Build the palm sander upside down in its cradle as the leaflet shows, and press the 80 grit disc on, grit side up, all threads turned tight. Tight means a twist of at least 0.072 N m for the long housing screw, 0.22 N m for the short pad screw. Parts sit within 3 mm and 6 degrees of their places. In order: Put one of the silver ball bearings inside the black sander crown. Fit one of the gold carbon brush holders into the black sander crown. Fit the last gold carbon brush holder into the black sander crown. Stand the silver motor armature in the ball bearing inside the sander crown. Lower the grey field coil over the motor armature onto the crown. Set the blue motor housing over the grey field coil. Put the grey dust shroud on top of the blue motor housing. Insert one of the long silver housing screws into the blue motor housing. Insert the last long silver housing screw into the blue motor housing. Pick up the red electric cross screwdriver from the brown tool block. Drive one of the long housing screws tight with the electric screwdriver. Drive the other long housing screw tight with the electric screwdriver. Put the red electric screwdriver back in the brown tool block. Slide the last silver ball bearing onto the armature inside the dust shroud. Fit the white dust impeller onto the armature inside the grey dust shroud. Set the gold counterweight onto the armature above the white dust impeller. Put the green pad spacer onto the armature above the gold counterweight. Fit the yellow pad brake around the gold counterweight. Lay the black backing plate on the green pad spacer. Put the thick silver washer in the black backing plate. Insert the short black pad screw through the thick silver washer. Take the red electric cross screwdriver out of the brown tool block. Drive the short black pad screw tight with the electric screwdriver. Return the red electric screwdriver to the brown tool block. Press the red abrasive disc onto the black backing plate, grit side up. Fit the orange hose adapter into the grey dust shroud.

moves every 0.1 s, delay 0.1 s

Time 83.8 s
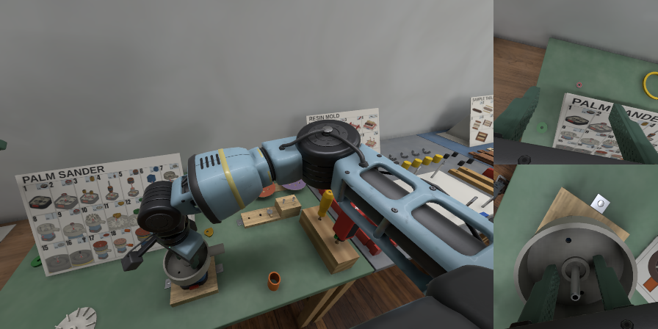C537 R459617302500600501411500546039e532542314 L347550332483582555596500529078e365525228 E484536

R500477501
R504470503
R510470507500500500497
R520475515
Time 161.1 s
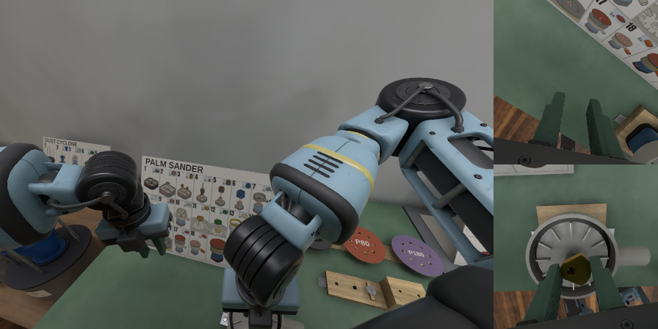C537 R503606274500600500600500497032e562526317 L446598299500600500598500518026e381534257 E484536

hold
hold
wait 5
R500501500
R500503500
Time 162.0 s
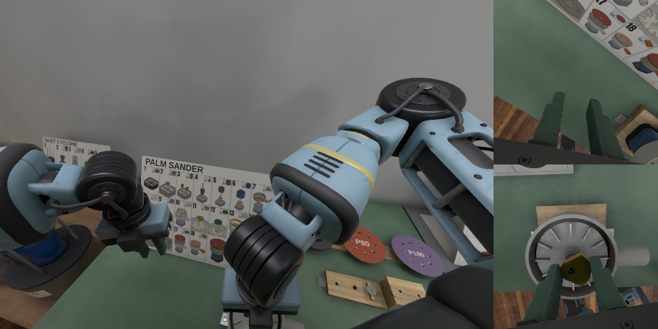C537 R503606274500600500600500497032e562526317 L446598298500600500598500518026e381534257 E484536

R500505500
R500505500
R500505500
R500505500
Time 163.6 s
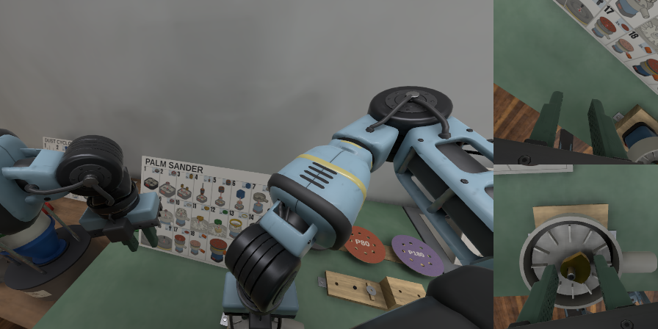C537 R503607274500600500600500496041e563526317 L438590299500600499596500528035e376531250 E484536

R518472520500510500500 L444507511497478499506
R527479531500515500500e552490488 L446513519497476499500e488508485
R533486538500519500500e559497485 L452514529497475499506e497506497
R537492542500521500500e560504483 L462514540497474499500
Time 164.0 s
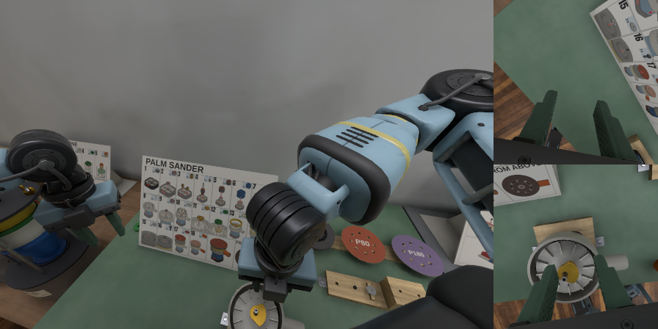C537 R512597285500600500597500478041e585523313 L414593306504600495581499558047e371535244 E484536

R539495543500522500500e556510480 L471515548498474498503
R538496543500522500500e549512479 L481517551498475498500
R538496544501523500500e542511478 L488520551499476498500
R538496544501522500500e536509478 L493529545499479499500
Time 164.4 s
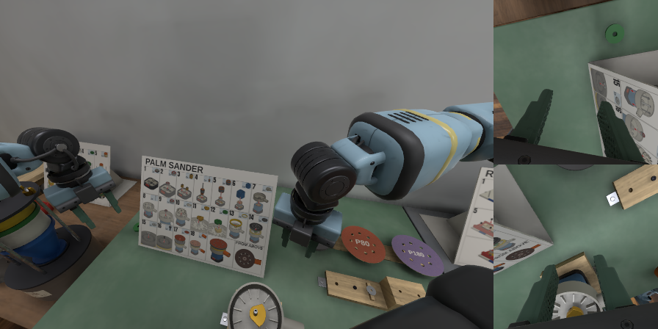C537 R529594304500600499584500446041e607527303 L402600326510599494553500585051e380540257 E484536

R538497543500520500500e529508480 L495539537499481499500
R537500542500517500500 L498548527500482498500
R534504539501514499500 L499552518501485499500
R524510528501508499500 L500545509501492500500
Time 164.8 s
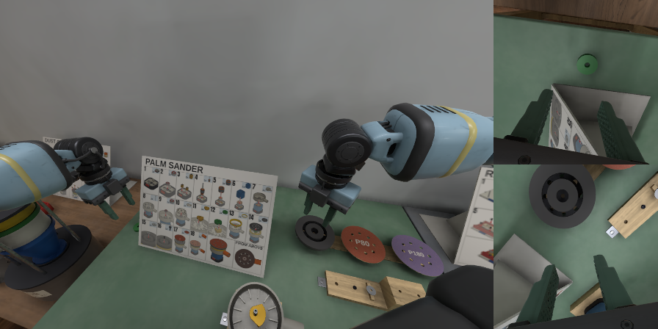C537 R545594323499600499566500425041e618532296 L399617340515599496527500596051e392552267 E484536

R514514517 L501533504
R507511508 L501517502
L501506501500500500500
hold
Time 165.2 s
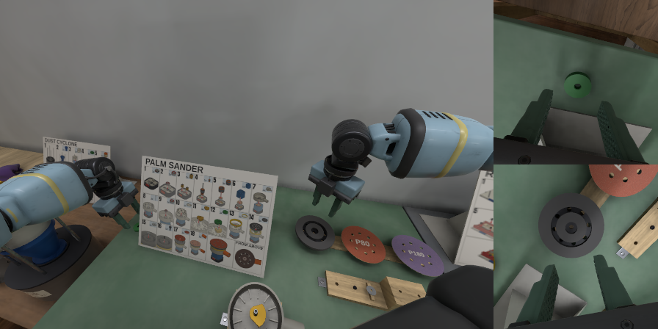C537 R551598330500600500562500422041e619534295 L399629342515599497522500598051e395558269 E484536

hold
hold
hold
L500510501
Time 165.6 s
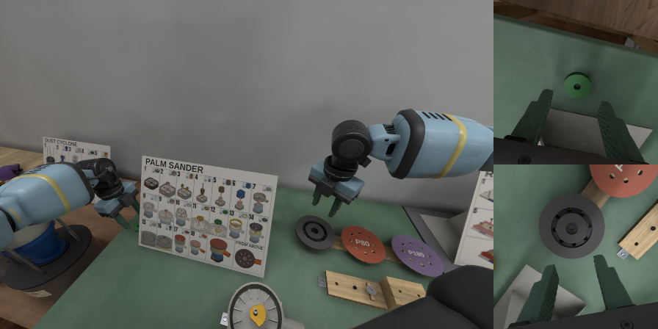C537 R551599330500600500562500422041e619534295 L399629342515599497522500598051e395558269 E484536

L500520501
L500523500
L500518500500500500471
L500510500
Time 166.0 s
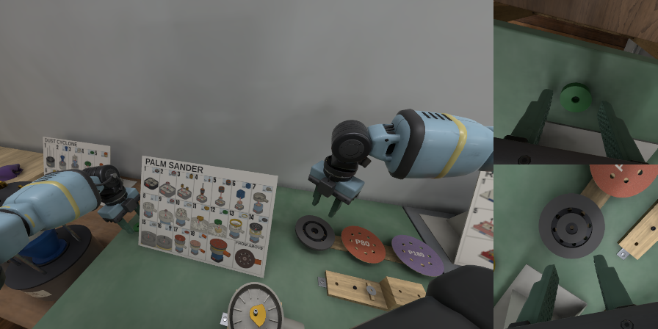C537 R551598330500600500562500422041e619534295 L399638342516599496522500598045e399563270 E484536

L500503500
hold
hold
hold
L500486500
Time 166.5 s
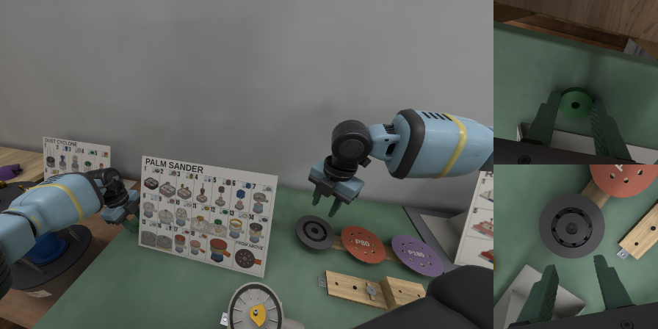C537 R551598330500600500562500422041e619534295 L399639342516599496522500598034e400564271 E484536

L500469500
L500453500500501500500
L501444498500503500500
L502438498500504500500
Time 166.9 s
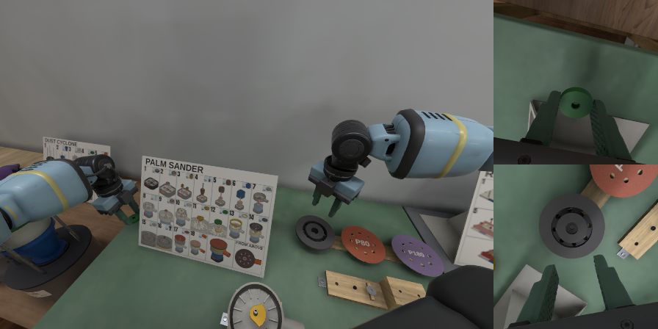C537 R551598330500600500562500422041e619534295 L399620342515599497524500597034e393553268 E484536

L503437497500504499500
L504438495499504499500
L504438494499504500500
L505439492500505500500
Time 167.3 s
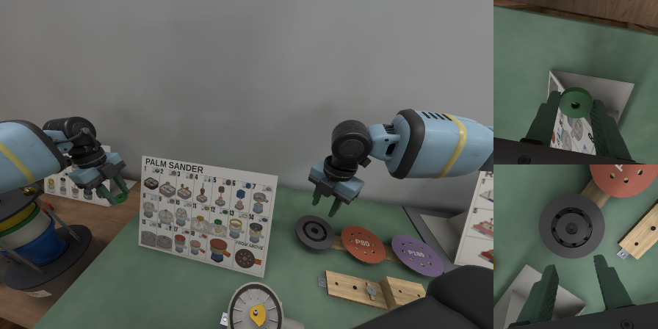C537 R551599330500600500562500422041e619534295 L401593340515599495530500595034e390539266 E484536

L507439490500505500500
L510440487499505500500e502468494
L513443483499506500500e501467491
L517449478500506500500e495474487
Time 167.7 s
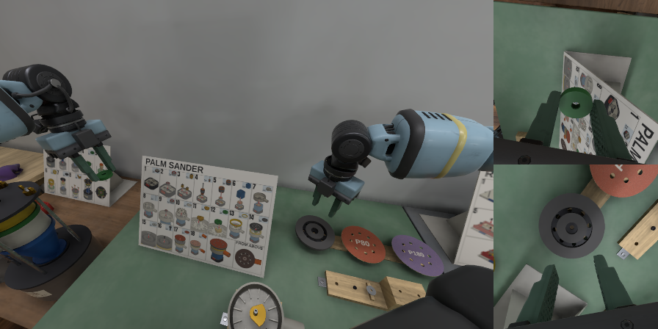C537 R551599330500600500562500422041e619534295 L405566334514599494538500593034e390525262 E484536

L520458472500505500500e490479484
L523473467500505499500
L527488463499505499500
L532503459499505499500
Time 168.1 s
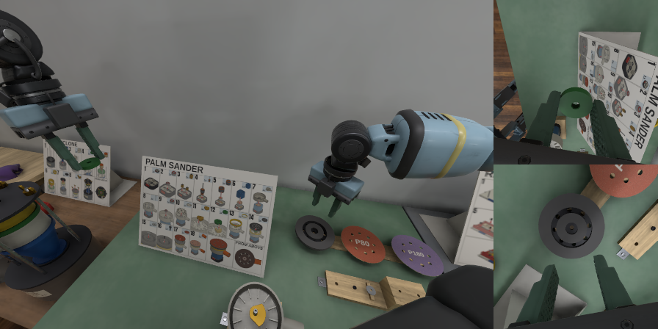C537 R551599330500600500562500422041e619534295 L416554320514599493545500589034e384519253 E484536

L536514456499505500500
L539520456499506500500
L542521458499506499500
L545522462499505499500e499501499
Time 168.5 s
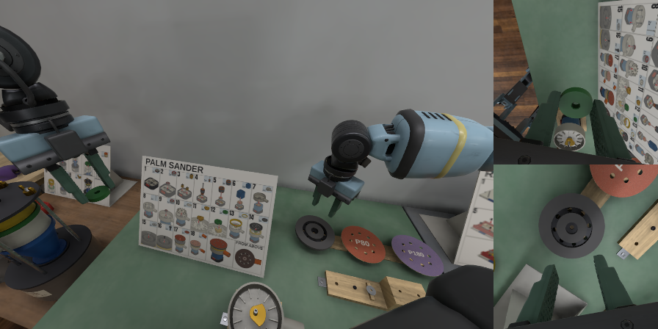C537 R551599330500600500562500422041e619534295 L432561302512599492552500585034e378520247 E484536

L547523465500505499500e503500504
L551523469500506499500e510499512
L553522473499506499500
L555522476499505499500
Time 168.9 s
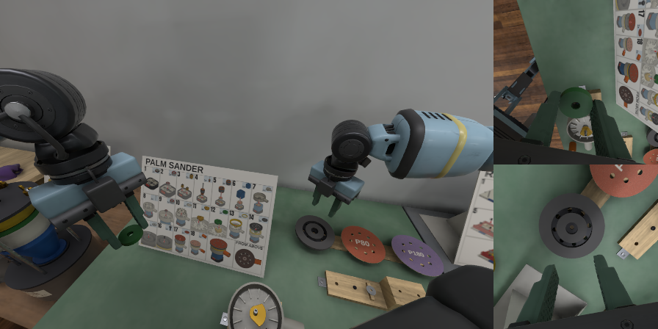C537 R551598330500600500562500422041e619534295 L454571288512599490559501580034e382519252 E484536

L556521480500504499500
L557522483500504500500
L557523486500505500500
L555526487500504499500
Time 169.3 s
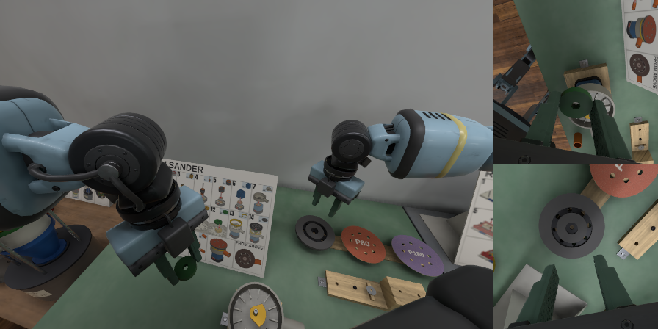C537 R551598330500600500562500422041e619534295 L479580280511599489565501576034e398519266 E484536

L553530487500503499500
L548535489500502499500e545510523
L540540491500502499500
L526537494
